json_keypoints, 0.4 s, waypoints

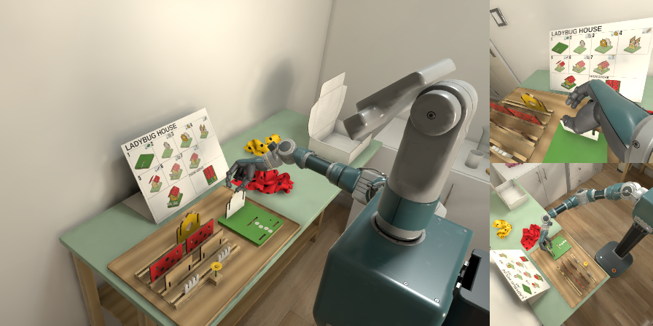R 619 -326 145, 2 71 -70, 100 4 7, 21, tips 15 29 124, 23 64 125, 6 65 125, -10 41 66, -22 40 59. Base. Camera -3 489 903, 49 -68 -54, -78 -62 7
{"arm": {"points": [617.1, -411.7, 229.4, 599.1, -327.0, 143.9, 639.5, -325.4, 146.6], "thumb": [15.4, 28.9, 123.9], "index": [23.4, 64.4, 125.2], "middle": [6.4, 64.5, 124.7], "ring": [-9.7, 40.6, 66.1], "little": [-21.7, 39.6, 59.5]}, "base": [0.0, 0.0, 0.000]}

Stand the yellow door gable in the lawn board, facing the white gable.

{"arm": {"points": [652.5, -276.6, 225.0, 630.6, -191.8, 140.5, 671.0, -190.7, 140.8], "thumb": [15.3, 28.8, 123.9], "index": [22.6, 64.6, 125.0], "middle": [6.2, 64.9, 124.7], "ring": [-9.7, 40.6, 65.8], "little": [-21.6, 39.6, 59.5]}, "base": [-0.1, -0.1, 0.000]}
